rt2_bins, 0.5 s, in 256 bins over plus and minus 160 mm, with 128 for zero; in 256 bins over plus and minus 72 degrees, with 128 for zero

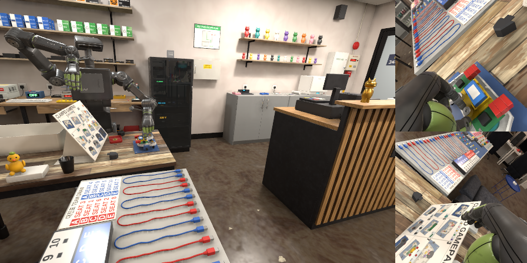R 423 -44 1107, 0 0 -100, 100 0 0, 96, tips 15 -12 123, 21 106 124, 4 106 125, -13 107 122, -28 104 102. L 563 315 805, -1 0 -100, -98 20 1, 4, tips 15 -34 124, 16 -62 124, 6 -44 68, -9 -40 59, -22 -39 54. Base. Camera 1747 138 1244, -86 40 -32, 41 91 4

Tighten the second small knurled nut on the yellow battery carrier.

0 128 128 128 128 128 128 0 128 128 128 128 128 128 128 128 128 128 128 128 128 128 128 127 125 129 128 128 166 255 129 118 125 129 138 125 128 128 128 128 128 129 128 128 129 128 128 128
